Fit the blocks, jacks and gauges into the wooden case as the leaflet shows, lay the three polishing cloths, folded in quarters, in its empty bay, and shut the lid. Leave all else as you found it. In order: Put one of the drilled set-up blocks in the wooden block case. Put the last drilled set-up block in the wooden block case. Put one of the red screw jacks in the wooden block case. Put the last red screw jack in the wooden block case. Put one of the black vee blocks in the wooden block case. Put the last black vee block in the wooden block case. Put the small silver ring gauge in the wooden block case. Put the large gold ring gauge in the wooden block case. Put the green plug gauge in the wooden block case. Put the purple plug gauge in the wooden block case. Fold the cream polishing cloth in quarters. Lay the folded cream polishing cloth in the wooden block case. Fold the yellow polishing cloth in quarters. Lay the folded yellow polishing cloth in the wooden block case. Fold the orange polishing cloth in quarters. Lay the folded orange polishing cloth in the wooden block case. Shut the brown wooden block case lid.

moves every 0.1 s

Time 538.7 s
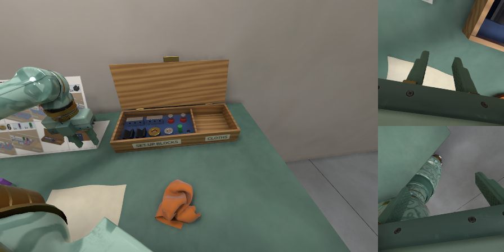C543 R588563248499600499590500457110e629523191 L410593327501600500597499523041e368546271 E526543

L450500480499498501503e495512456
L451500480500498501500e498511459
L451500480500498501500e500511462
L450499480e502509466
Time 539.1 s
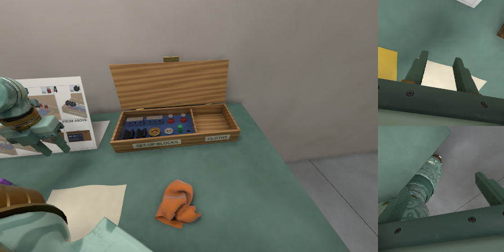C543 R588563248499600499590500457110e629523191 L392594320501600501597499525044e368552253 E526543

L451499480500498501500e504508470
L451500480e504507474
L451500480499498501500e505509479
L450499480499498501500e505509482
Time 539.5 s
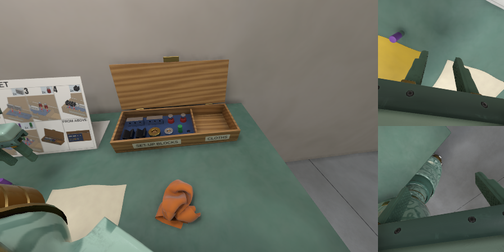C543 R588563248499600499590500457110e629523191 L369594310500600500596499528044e369556241 E526543

L452500481500498501500e504507488
L459506485e504510493
L467511489e504514498
L471514491e503512501
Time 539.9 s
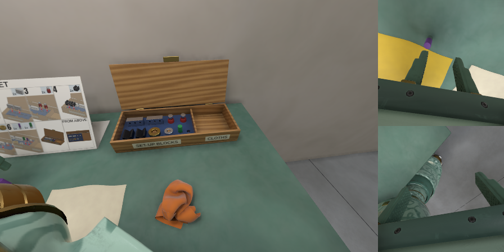C543 R588563248499600499590500457110e629523191 L352597304500600501596500529044e371560238 E526543

L474513492e502507500
L483508495e500500500
Le500499499
hold
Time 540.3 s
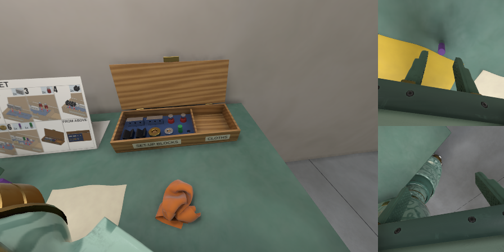C543 R588563248499600499590500457110e629523191 L347600303500600500596500529044e372562238 E526543

L500499500500500500500
hold
hold
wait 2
L500500501
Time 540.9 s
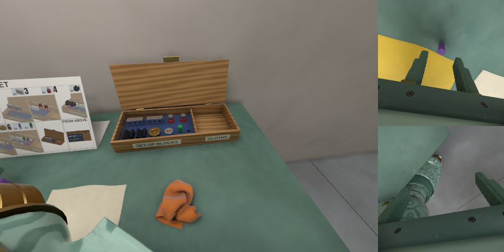C543 R588563248499600499590500457110e629523191 L347600303500600500596500529044e372562238 E526543

hold
hold
L500499500
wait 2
L500513500500500500494
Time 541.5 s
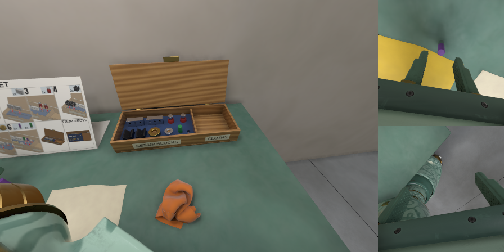C543 R588563248499600499590500457110e629523191 L347600303500600500596500529044e372562238 E526543

L501525499499500500491e506519501
L501525499e507521501
L500520499
L500517500
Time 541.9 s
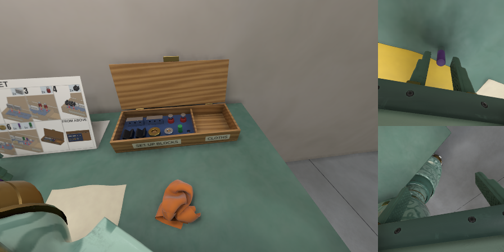C543 R588563248499600499590500457110e629523191 L347610303500600499596500529035e374569238 E526543

L500515500
L500510499
L500503499500500500497
L500500500
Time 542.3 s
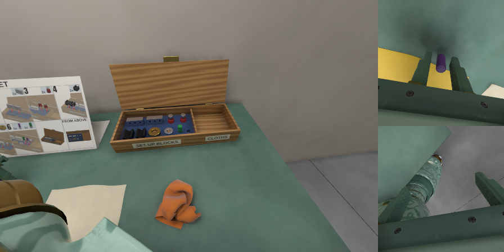C543 R588563248499600499590500457110e629523191 L347614303500600499596500529032e375572238 E526543

L500499500500500500468
hold
hold
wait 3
L500490500e499497500
